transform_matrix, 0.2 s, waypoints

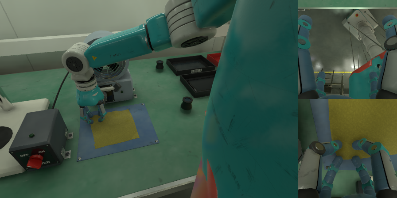R 479 -330 17, 1 1 -100, -3 100 1, 27, tips 0 -21 125, 20 0 124, 0 20 124, -21 0 124. L 354 -33 531, 0 0 -100, 0 -100 0, 126, tips 0 73 123, 73 0 123, 0 -73 123, -73 0 123. Camera 119 -75 408, 39 -68 -62, -87 -50 0
right matrix: -1.000 -0.025 0.008 0.479 -0.025 1.000 0.009 -0.330 -0.008 0.009 -1.000 0.017; gripper: 0.027; thumb: 0.000 -0.021 0.125; index: 0.020 0.000 0.124; middle: 0.000 0.020 0.124; ring: -0.021 0.000 0.124
left matrix: 1.000 0.000 -0.001 0.354 0.000 -1.000 0.000 -0.033 -0.001 0.000 -1.000 0.531; gripper: 0.126; thumb: 0.000 0.073 0.123; index: 0.073 0.000 0.123; middle: 0.000 -0.073 0.123; ring: -0.073 0.000 0.123

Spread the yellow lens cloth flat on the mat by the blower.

right matrix: -1.000 -0.025 0.009 0.478 -0.024 1.000 0.011 -0.329 -0.009 0.010 -1.000 0.031; thumb: 0.000 -0.020 0.125; index: 0.018 0.000 0.123; middle: 0.000 0.018 0.123; ring: -0.018 0.000 0.123
left matrix: 1.000 0.000 0.000 0.353 0.000 -1.000 0.000 -0.033 0.000 0.000 -1.000 0.531
